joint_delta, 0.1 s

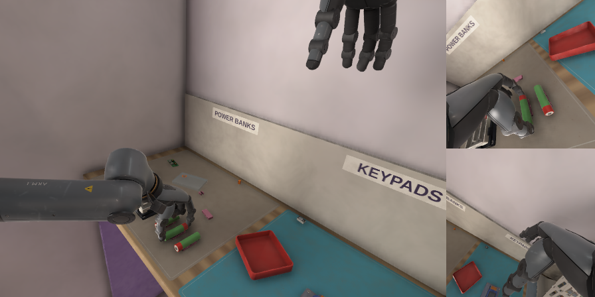R joints 93 41 -67 84 -114 81 -117, 605 34 441, 0 0 -100, 100 0 0, 96, tips 17 -13 122, 29 106 124, 6 107 125, -18 107 121. L joints -14 23 -22 103 -9 -53 46, 462 265 22, -1 -2 -100, -97 -24 1, 40, tips 16 -6 124, 27 -81 125, 6 -44 70, -13 -40 62. Torso joints 846. Camera 246 -155 457, 58 70 -42, 79 -61 7

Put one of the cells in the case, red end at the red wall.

R501500500500501501500500 L500506499511504491501485t502487500i499512499m500500498r500500498 T499
